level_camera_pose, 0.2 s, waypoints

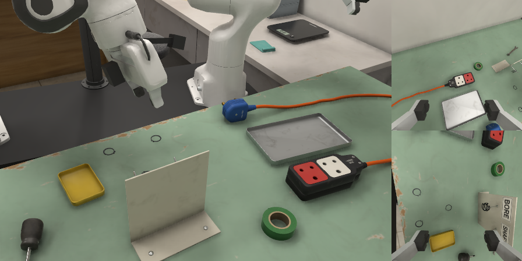R -75 361 591, 36 92 -14, 46 -30 -84, 80. L 344 209 674, 1 67 -74, -99 -8 -9, 80. Camera 1362, 3 60 80, 100 -5 0
R481590398536592486546470416080 L586552419501567426401492491080

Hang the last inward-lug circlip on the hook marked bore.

done
